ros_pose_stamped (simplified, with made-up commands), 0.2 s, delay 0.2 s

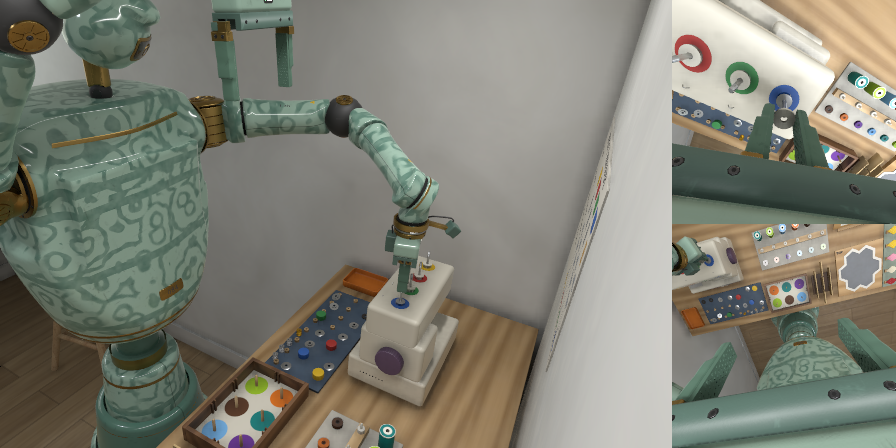R 382 11 712, 6 0 -100, 0 -100 0, 110. L 542 269 286, 0 0 -100, 27 -96 0, 21. Base. Camera 801 -520 847, -42 78 -46, 87 50 4
right_pose: {position: {x: 0.3816, y: 0.0109, z: 0.7123}, orientation: {x: 1.000, y: -0.002, z: 0.030, w: 0.000}}
right_gripper: {position: 0.1100}
left_pose: {position: {x: 0.5420, y: 0.2686, z: 0.2863}, orientation: {x: 0.991, y: 0.137, z: 0.001, w: 0.002}}
left_gripper: {position: 0.0214}
base: {forward: 0.0000, left: 0.0000, turn_left: 0.000}

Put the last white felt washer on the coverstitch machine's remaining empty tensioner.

right_pose: {position: {x: 0.3815, y: 0.0108, z: 0.7123}, orientation: {x: 1.000, y: -0.002, z: 0.030, w: 0.000}}
left_pose: {position: {x: 0.5423, y: 0.2684, z: 0.2770}, orientation: {x: 0.991, y: 0.137, z: 0.001, w: 0.002}}
left_gripper: {position: 0.0183}
base: {forward: 0.0002, left: -0.0001, turn_left: 0.000}
